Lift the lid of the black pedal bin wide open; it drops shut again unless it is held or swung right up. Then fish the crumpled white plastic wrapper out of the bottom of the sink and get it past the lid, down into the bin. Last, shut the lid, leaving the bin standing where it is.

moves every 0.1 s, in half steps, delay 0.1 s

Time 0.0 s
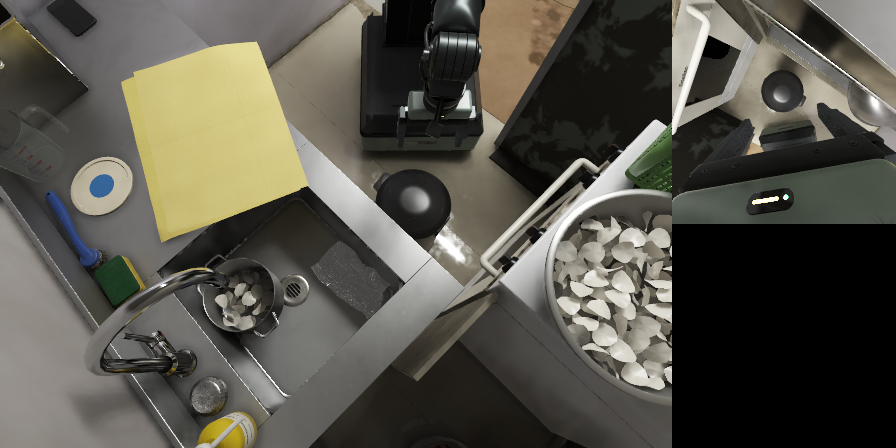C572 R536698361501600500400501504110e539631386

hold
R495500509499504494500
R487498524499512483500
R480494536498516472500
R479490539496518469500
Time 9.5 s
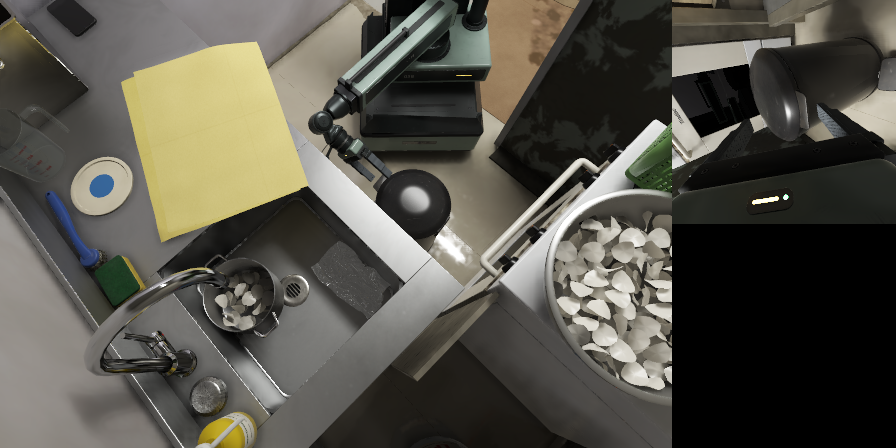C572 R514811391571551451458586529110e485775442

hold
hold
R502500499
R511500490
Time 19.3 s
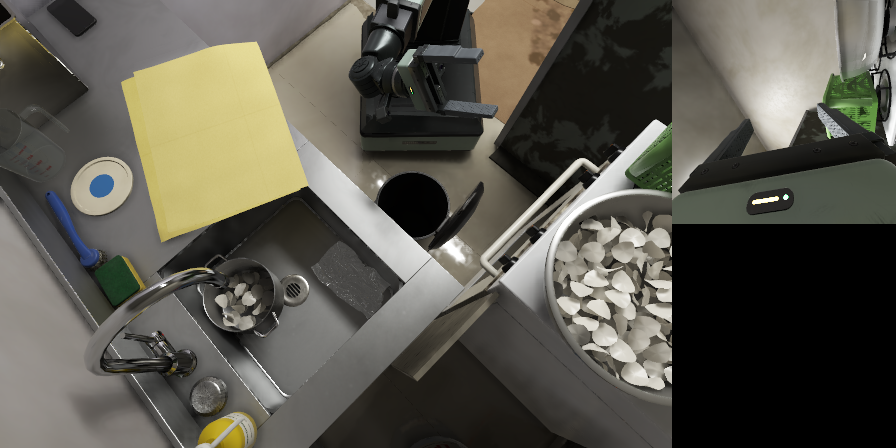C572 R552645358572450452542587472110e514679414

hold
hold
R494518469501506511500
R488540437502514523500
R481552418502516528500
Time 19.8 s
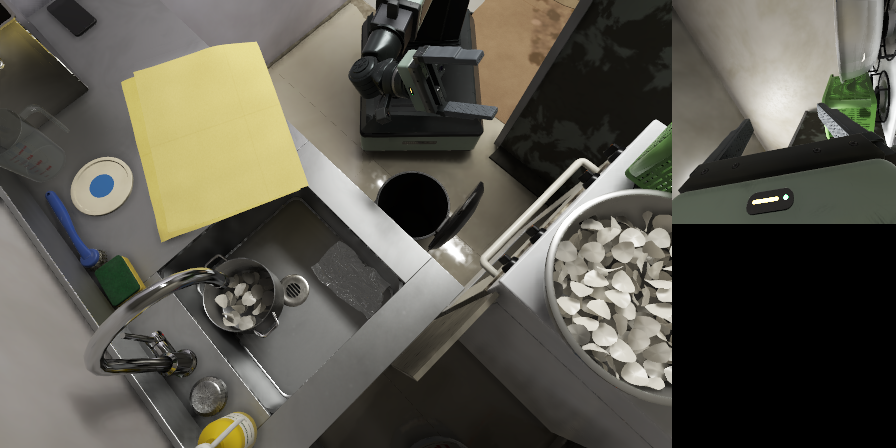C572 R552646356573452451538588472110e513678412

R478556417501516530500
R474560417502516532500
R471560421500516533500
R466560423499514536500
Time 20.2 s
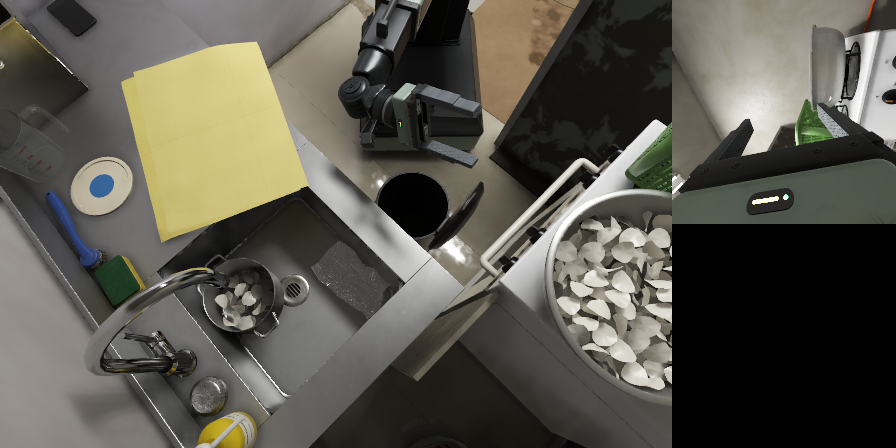C572 R547658338575469442515594469110e507678400

R461556428498512534500
R452552432496512533500
R445546431492512535500
R435536433489510532500
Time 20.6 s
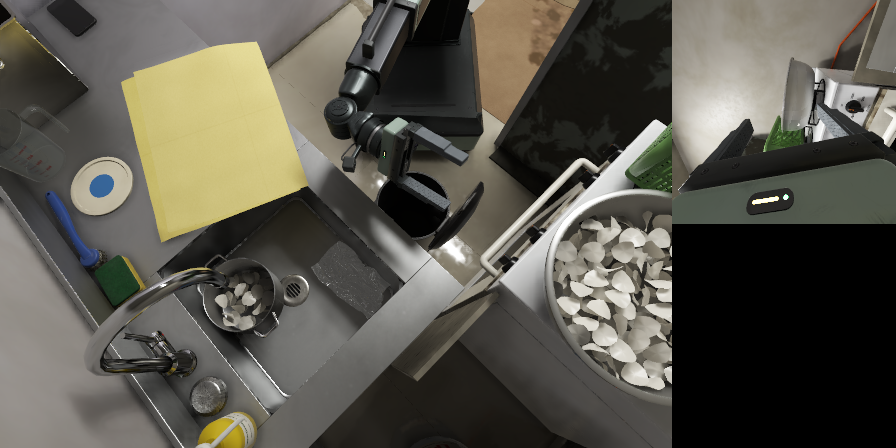C572 R539669322575486435488593466110e499678388

R428526437485510529500
R422514439483510526500
R421504440482510522500
R419500441481510520500
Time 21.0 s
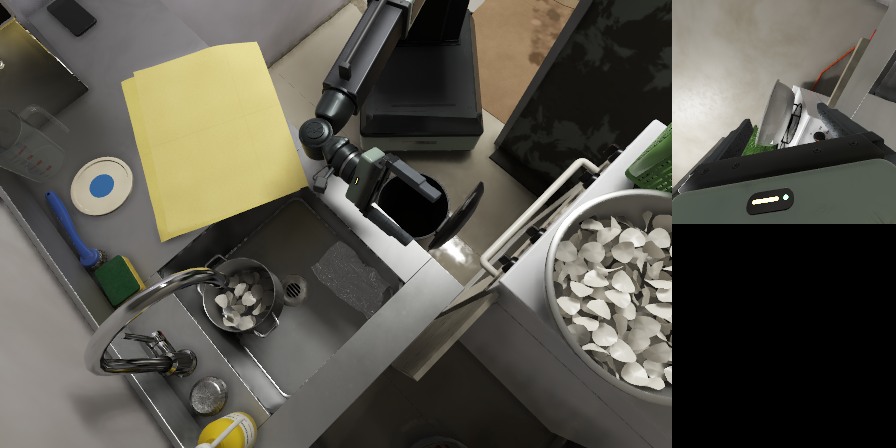C572 R524675308572495431466584458110e487678376

R419500441481512520500
R419504441483512521500
R422512439487510524500
R429524439490508529500
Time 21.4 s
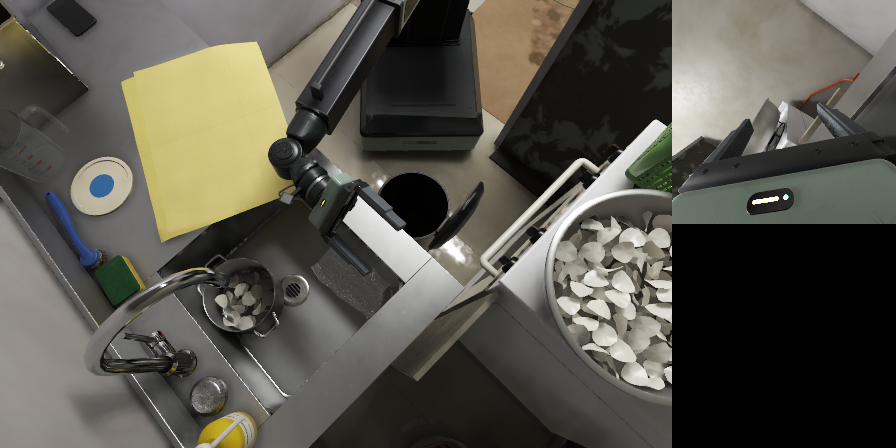C572 R506676294568496427450571450110e473678366

R437538441493508532500
R450550451500506533500
R464560462506502535500
R476568472510500535500
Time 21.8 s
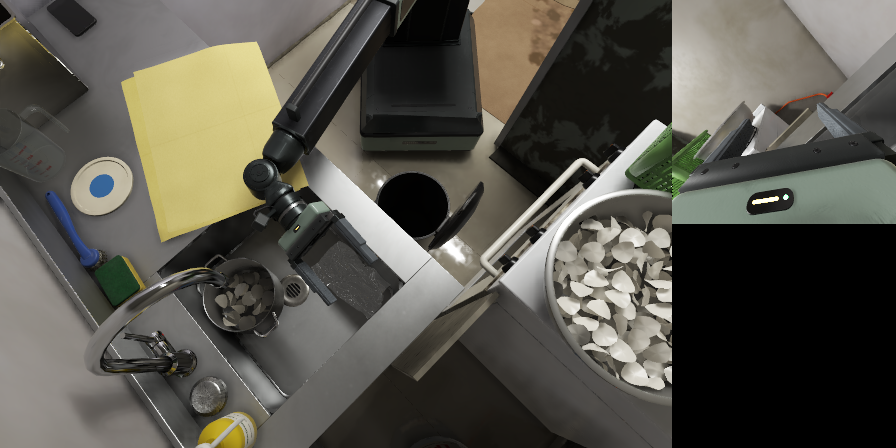C572 R493683282564507424434555449110e462678355

R482574482514500533500
R489576490518498533500
R490576498518496533500
R491576504520496533500
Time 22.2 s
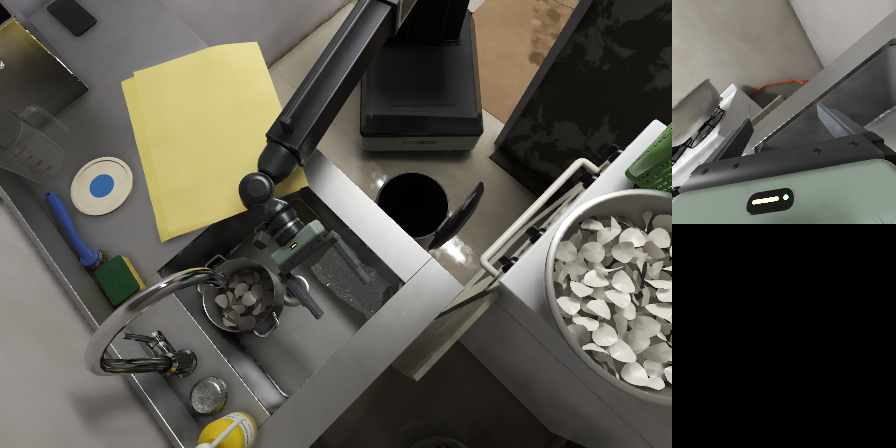C572 R488698277561529426422541452110e460678349

R492574511521496530500
R491570513523496529500
R488566517520496528500
R488562521520496528500
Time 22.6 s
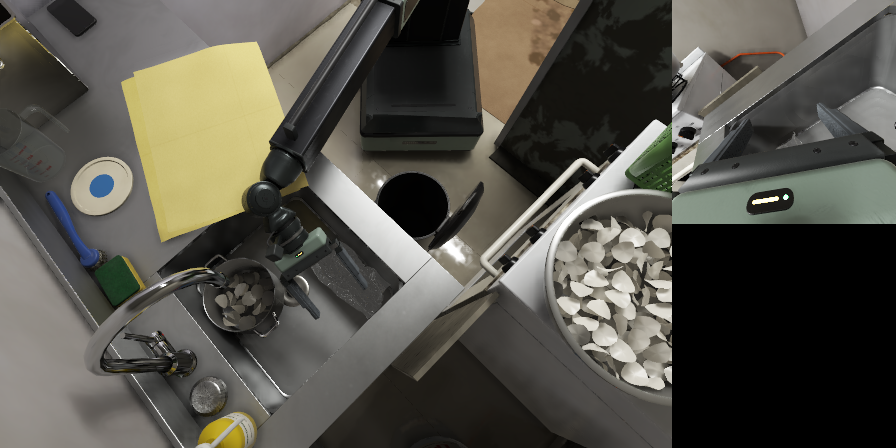C572 R486714279554552434416529455110e462678345

R487558524521496525500
R483554526521498525500
R481548525520498524500
R482544526518498525500
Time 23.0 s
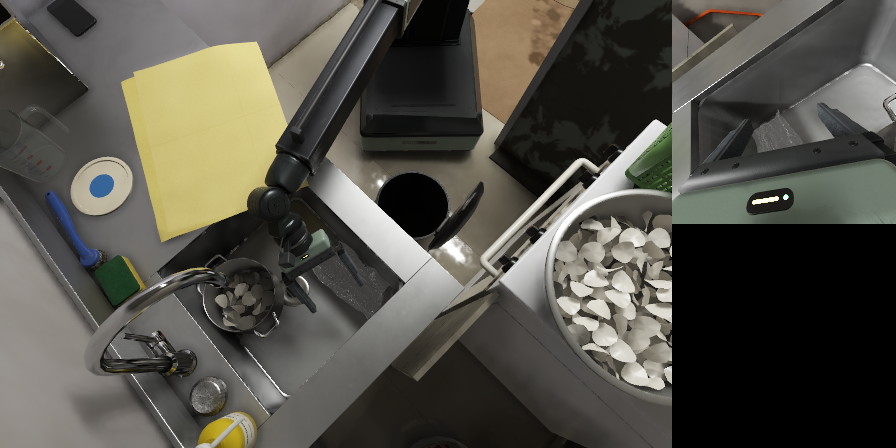C572 R483726283543571444412519456110e466678344

R481538525517498523500
R483532524517500521500
R483530524516500519500
R483524524515500517500
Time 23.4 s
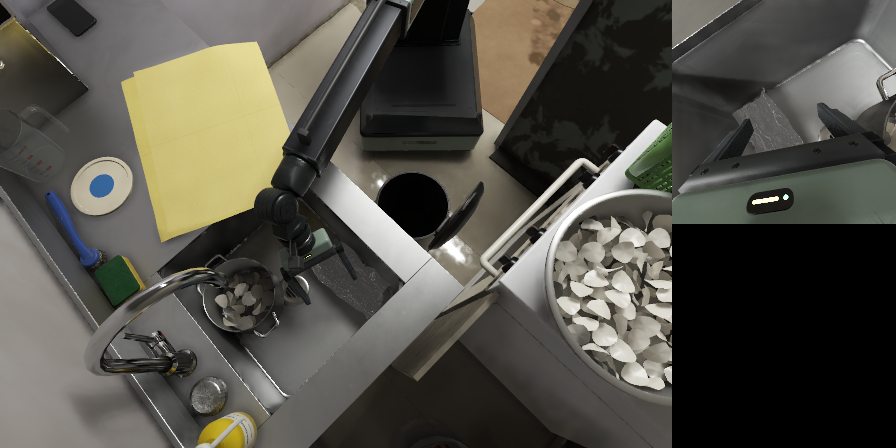C572 R479734289531583454410509456110e469678342

R480522523515500517500
R481518520512500516500
R483514519511500515500
R488508512
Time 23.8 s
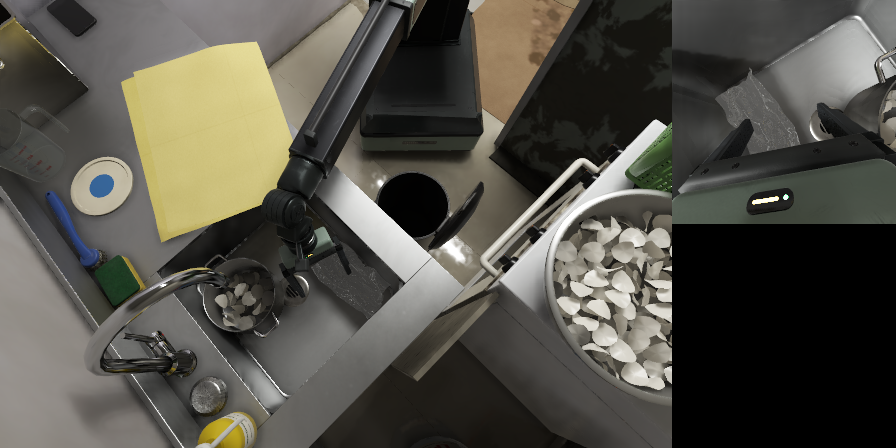C572 R475739294520590463410502457110e472678342

hold
R500500500501500502500
hold
hold
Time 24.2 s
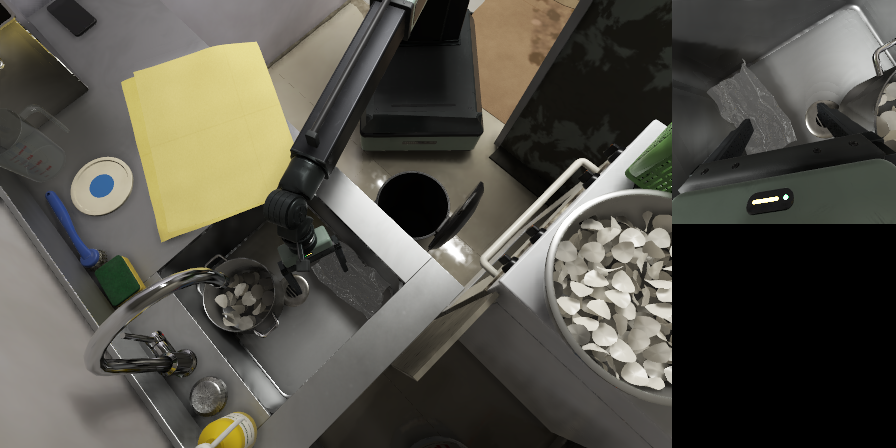C572 R473740295517592465410500457110e473678341

R500500500
R500508500e500510500
R500526500e500526500
R500542500e499540498
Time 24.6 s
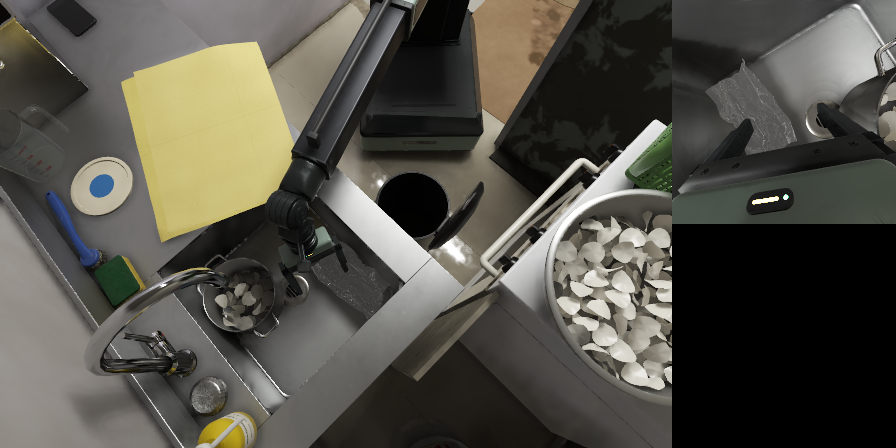C572 R474742295516592465410500457110e473679341

R501552502e501546497
R501550502e501544497
R500544500e498544501
R500530500e499532503
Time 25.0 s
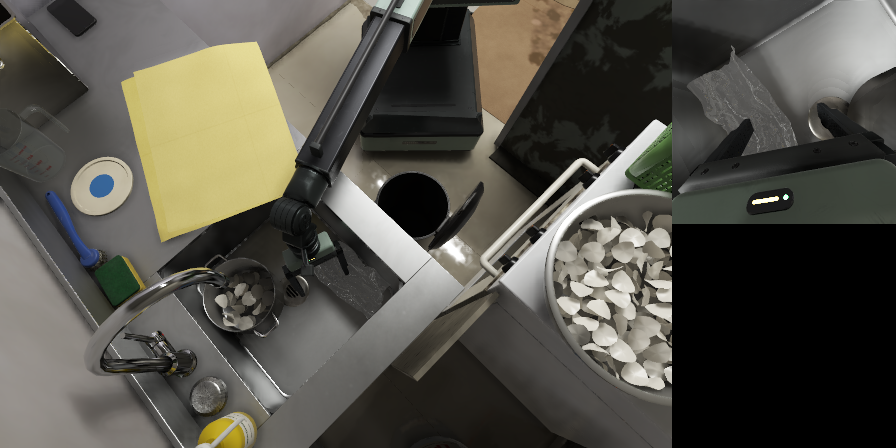C572 R474752295516593466410500457110e473689341

hold
hold
hold
hold
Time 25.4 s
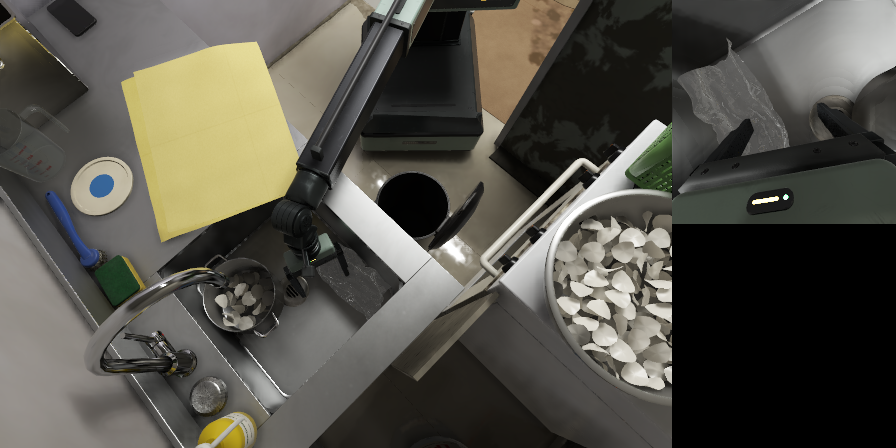C572 R474755295516592465410500457110e473693341

R500498500500500500460
R500498500500500500460
R500498500500500500460
hold
R500498500500500500460
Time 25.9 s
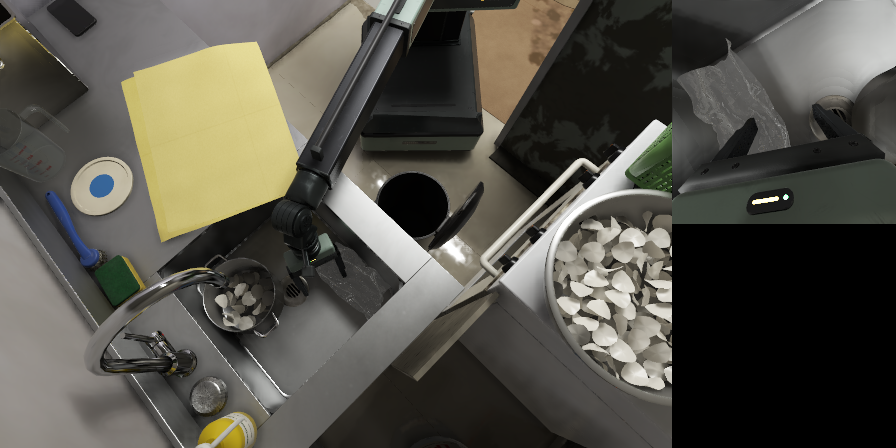C572 R474755295516592465410500457080e473693341

R500498500500500500460
R500498500500500500460
hold
hold
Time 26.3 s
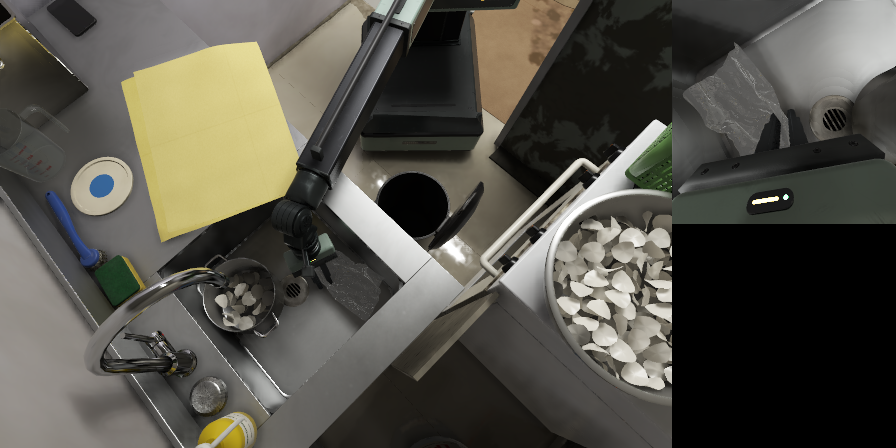C572 R474755295516592465410500457003e473693341

hold
hold
hold
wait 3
R500496500
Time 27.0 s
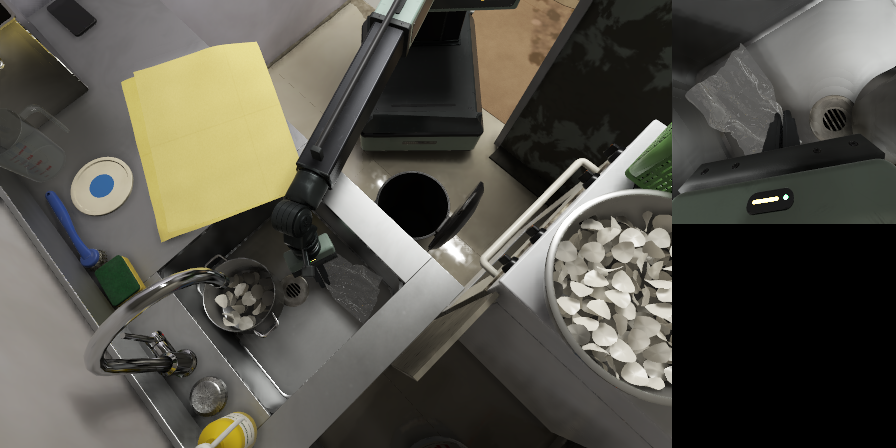C572 R474755295516592465410500457002e473693341

R500488500e500490500
R500478500e500480500
R500470500e500472500
R500462500e500464500
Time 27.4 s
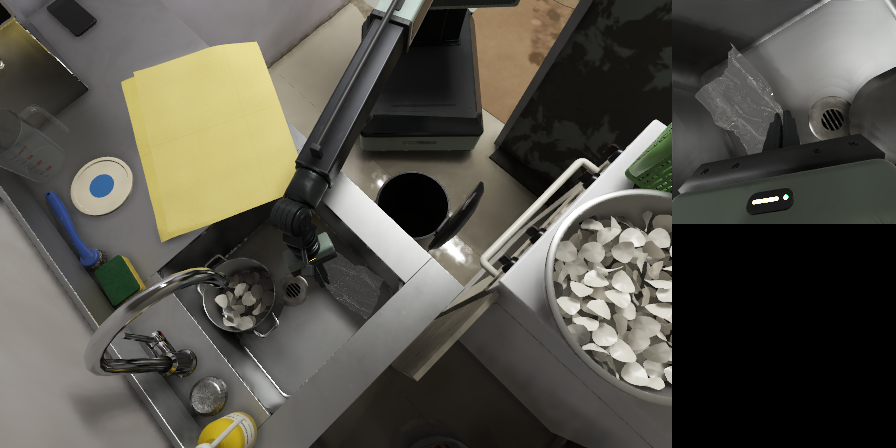C572 R474752295516592465410500457002e473690341

R501456502e499458503
R501448502e498456505
R500442500e495456509
R500442500e496456506
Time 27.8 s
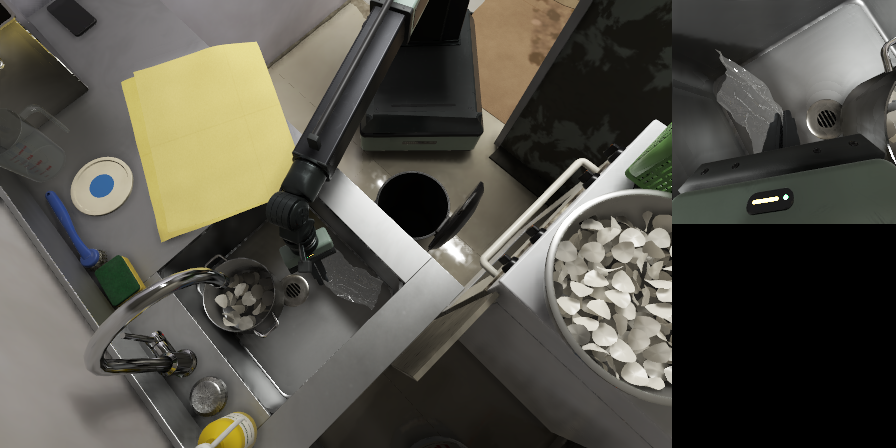C572 R474742295517592465410500457002e473682341

R500444500e497456504
R500444500e499456503
R500446500e499456503
R500446500e498456501
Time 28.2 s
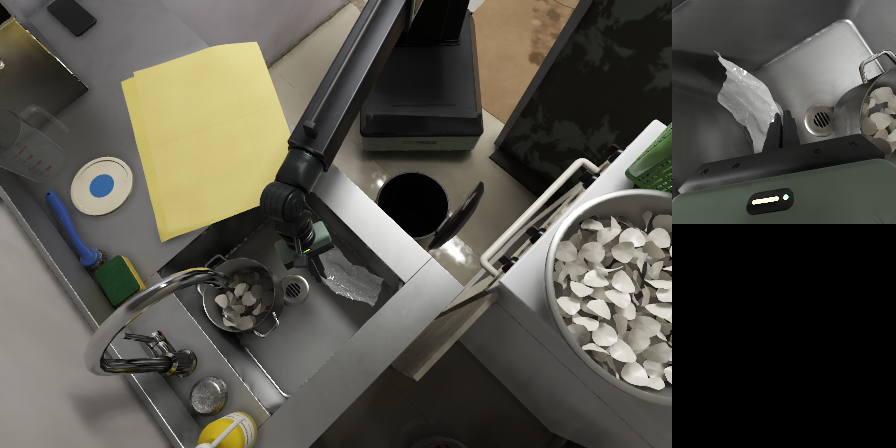C572 R474732295517592464410500457002e473672342

R501446502e500456500
R501446502e499456503
R500446500e498456501
R500446500e498456501
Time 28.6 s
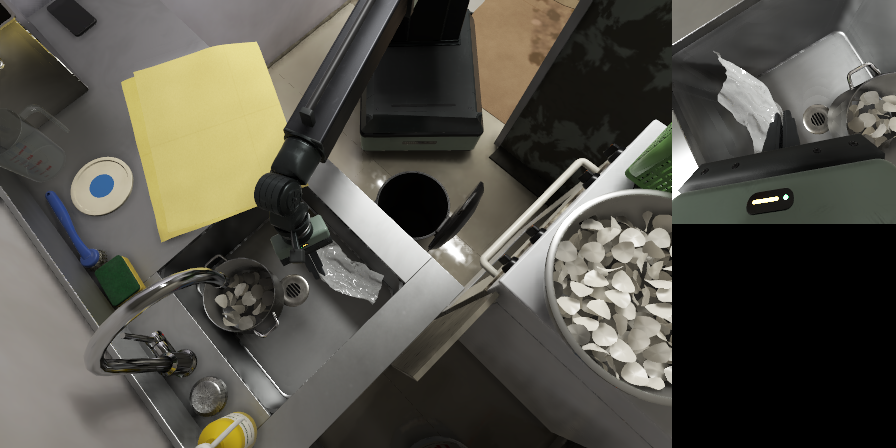C572 R474722295517592464410500457002e473662342

R500446500e499456503
R500446500e499456503
R500446500e499456503
R501444502e499456503
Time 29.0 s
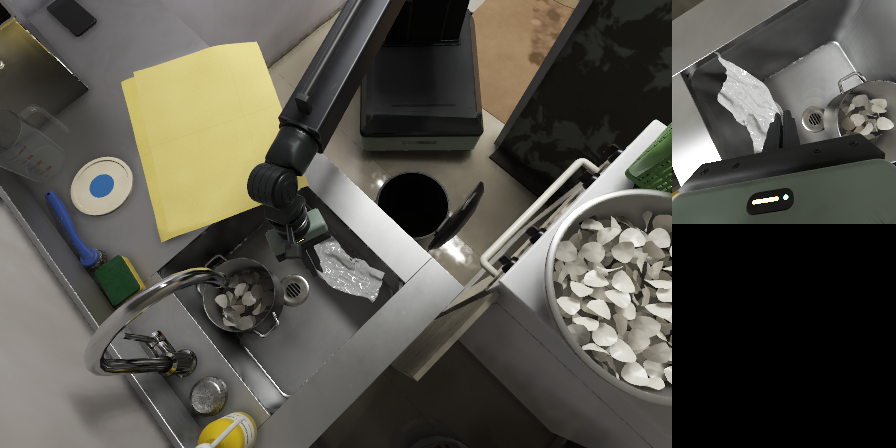C572 R474712295517592464410500457002e473652342

R501444502e499456503
R500446500e500456500
R500446500e499456498
R500446500e500456500
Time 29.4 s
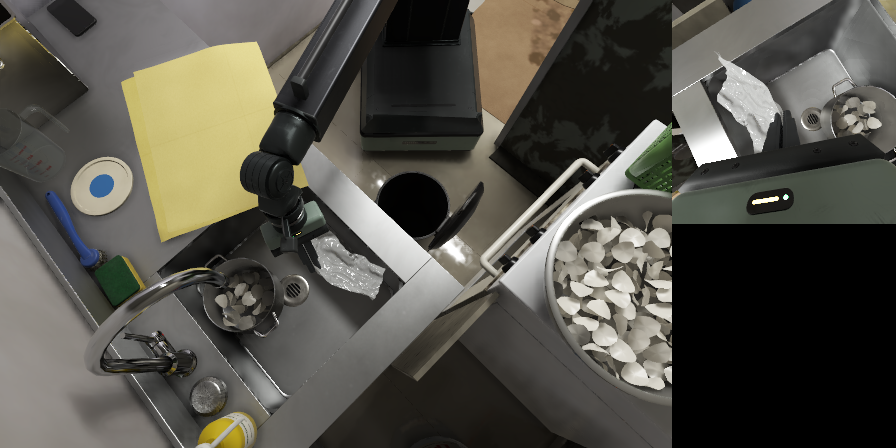C572 R474702295517592464410500457002e473642342

R500444500e499456503
R500446500e498456501
R501446502e499456503
R501446502e500456500
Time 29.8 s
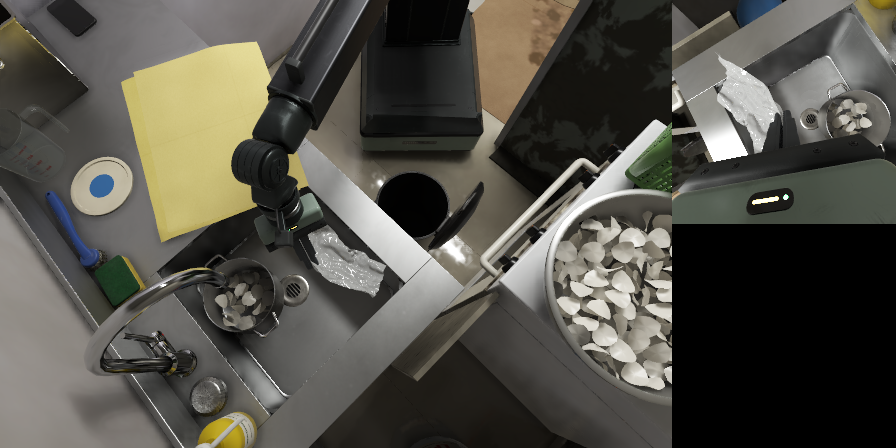C572 R473692295517592464410500457002e473632342

R500452500e501456497
R500458500e503456492
R502468499e502468495
R502482499e502482499
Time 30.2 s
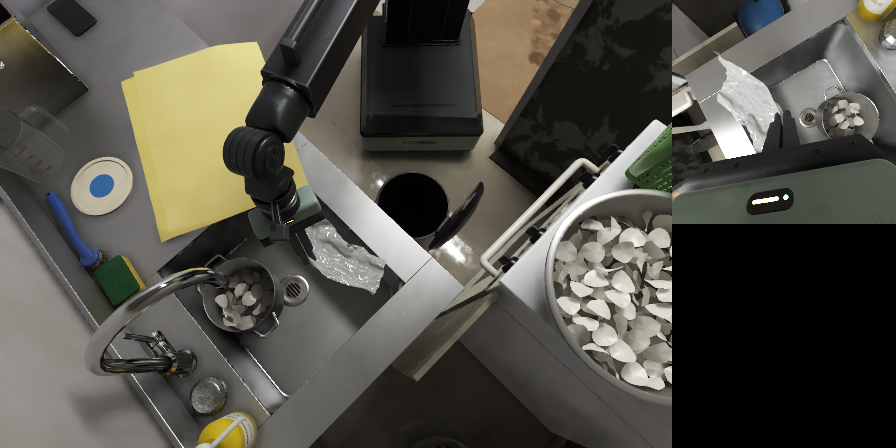C572 R474683295516592465410500457002e473622341

R500492500e500494500
hold
hold
hold
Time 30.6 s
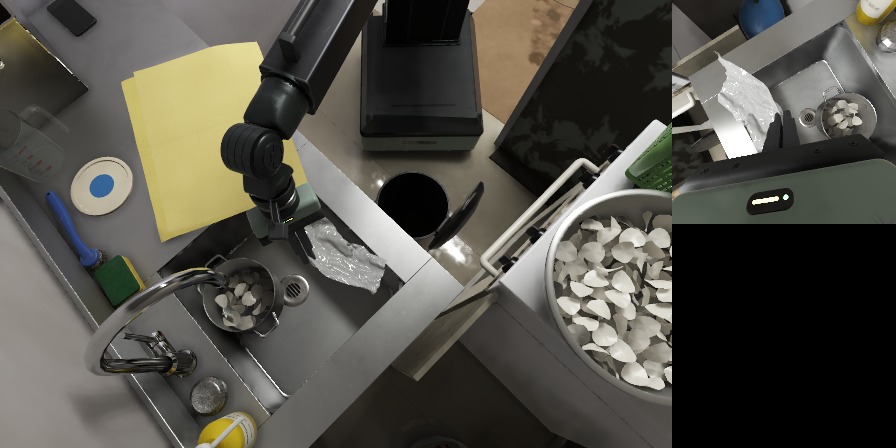C572 R474681295516592465410500457002e473619341

hold
R528502518502502499500
R557504535505506497500
R573504547509510496500
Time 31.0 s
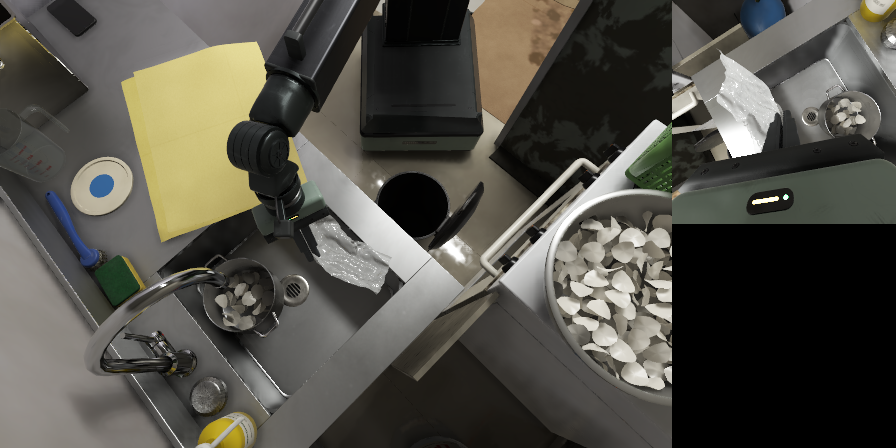C572 R477682297517593466409501458002e475619342

R579504553512510497500
R578506558512510497500
R578506561513510498500
R573508565514510498500
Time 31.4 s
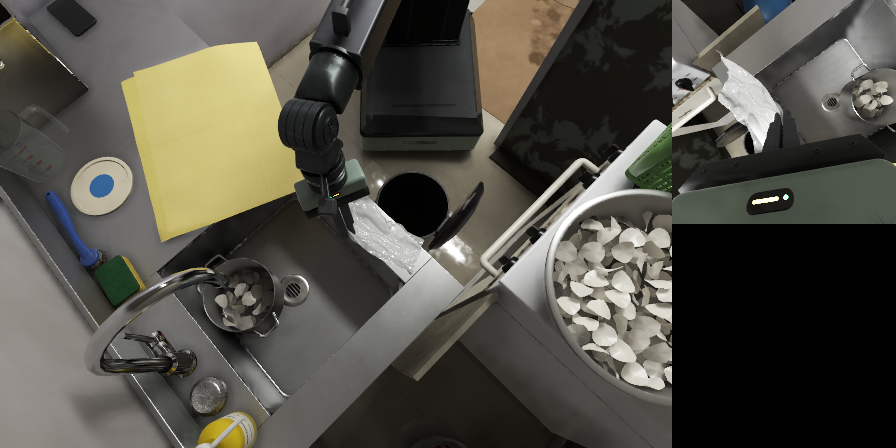C572 R494683309516595472406505466002e490619350

R572508568515510499500
R567508572516512501500
R566508573517512503500
R561508577518512505500
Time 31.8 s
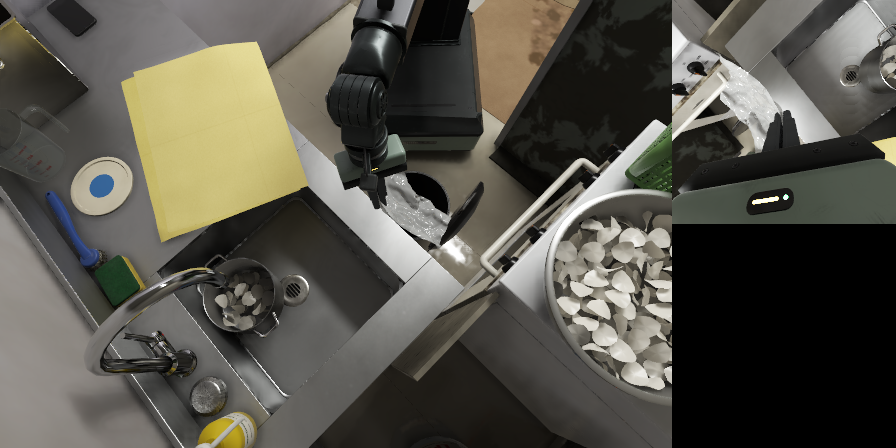C572 R509685324513597481404508475002e506619360

R556508580518514505500
R551506584519514507500
R548504588520514510500
R543502590521516512500
